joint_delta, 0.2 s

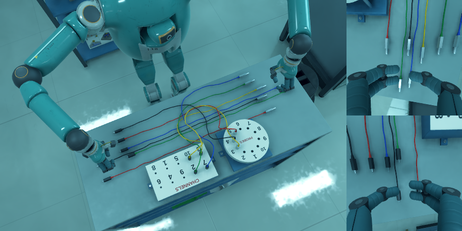R joints 73 81 -61 90 96 -73 26, 525 -382 80, 12 14 -98, 99 -2 12, 17, tips 0 -18 130, 12 17 131, -12 17 131. L joints 67 86 -56 95 97 -73 27, 500 394 83, 12 -14 -98, -99 -5 -12, 17, tips 0 18 129, 12 -17 130, -12 -17 130. Torso joints 457. Base. Camera 863 -158 1121, -37 8 -93, 37 93 -7

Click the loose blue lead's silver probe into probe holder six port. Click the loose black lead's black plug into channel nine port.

R517502448511442491509501t500500500i500500500m500500500 L500494473513430481517500i500499500m500499500 T499 B500500500
